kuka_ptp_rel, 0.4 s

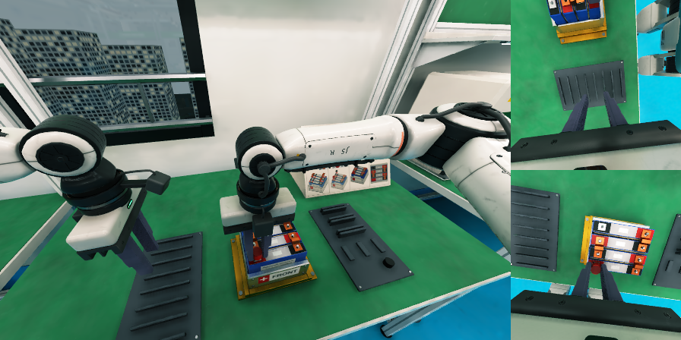R joints 101 27 -93 115 -80 87 -94, 361 -66 140, -1 0 -100, 3 -100 0, 23. L joints 109 44 -99 118 104 -88 -16, 383 162 166, 0 0 -100, -100 -2 0, 38. Torso joints 333. Base. Camera 156 -18 519, 80 -17 -58, -21 -98 0

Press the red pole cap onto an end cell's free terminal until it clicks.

R: PTP_REL {A1 -1.61, A2 -0.09, A3 -1.27, A4 -0.01, A5 -2.06, A6 -1.22, A7 -0.01}
R: GRIP(0.0)
L: PTP_REL {A1 -0.08, A2 -0.09, A3 -0.05, A4 -0.26, A5 -0.01, A6 0.00, A7 -0.17}
